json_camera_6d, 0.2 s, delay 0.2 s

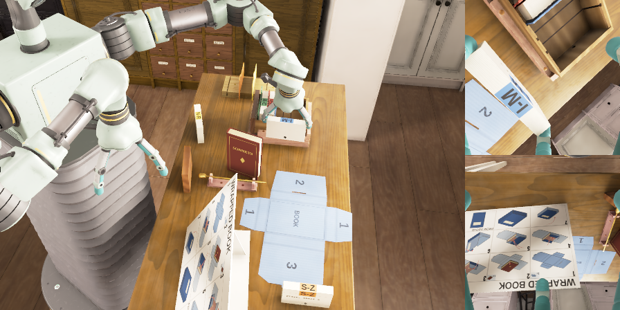R -234 26 1016, 0 69 72, 61 -57 55, 142, tips 0 -82 147, 71 41 147, -71 41 147. L 173 -135 1411, 10 32 94, 19 -94 30, 135, tips 0 74 147, 67 -37 146, -67 -37 146. Base. Camera 1098, 0 -69 -72
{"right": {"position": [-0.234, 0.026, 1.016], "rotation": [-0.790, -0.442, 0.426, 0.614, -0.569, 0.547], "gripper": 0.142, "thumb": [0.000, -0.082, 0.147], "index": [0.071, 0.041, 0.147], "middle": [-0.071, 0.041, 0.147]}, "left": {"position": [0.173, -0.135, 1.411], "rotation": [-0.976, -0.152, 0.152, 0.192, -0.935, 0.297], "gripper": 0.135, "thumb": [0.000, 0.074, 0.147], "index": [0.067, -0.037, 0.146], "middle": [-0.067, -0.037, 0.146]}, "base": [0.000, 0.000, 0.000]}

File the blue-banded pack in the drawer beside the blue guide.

{"right": {"position": [-0.233, 0.026, 1.016], "rotation": [-0.790, -0.443, 0.425, 0.614, -0.569, 0.547], "gripper": 0.142, "thumb": [0.000, -0.082, 0.147], "index": [0.071, 0.041, 0.147], "middle": [-0.071, 0.041, 0.147]}, "left": {"position": [0.167, -0.172, 1.421], "rotation": [-0.962, 0.194, -0.191, -0.243, -0.927, 0.286], "gripper": 0.120, "thumb": [0.000, 0.075, 0.147], "index": [0.055, -0.034, 0.148], "middle": [-0.055, -0.035, 0.149]}, "base": [0.000, 0.000, 0.000]}
